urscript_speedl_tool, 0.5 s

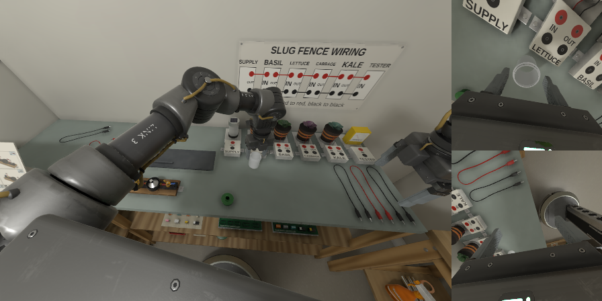R 436 346 202, 0 100 0, -18 0 -98, 110. L 141 540 450, 0 100 0, 97 0 24, 70. Base. Camera 617, 0 75 66, 100 0 0

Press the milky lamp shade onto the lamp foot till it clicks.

speedl(in_tool([0.000, 0.000, 0.000, 0.00, 0.00, 0.00]), a=5) # right
rq_move(0) # right
speedl(in_tool([-0.002, 0.000, 0.000, 0.00, 0.00, 0.00]), a=5) # left
rq_move(125) # left
set_base([0.000, 0.000, 0.000])
